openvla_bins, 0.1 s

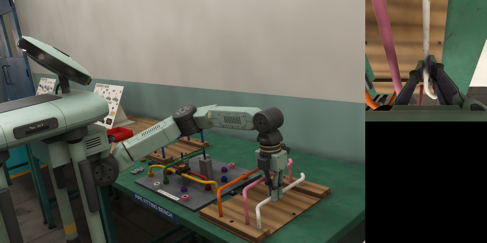R 290 230 1182, 13 95 27, 62 13 -77, 11. Base. Camera 652, -13 -95 -27

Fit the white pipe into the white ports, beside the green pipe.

126 123 127 128 128 128 0 128 128 128
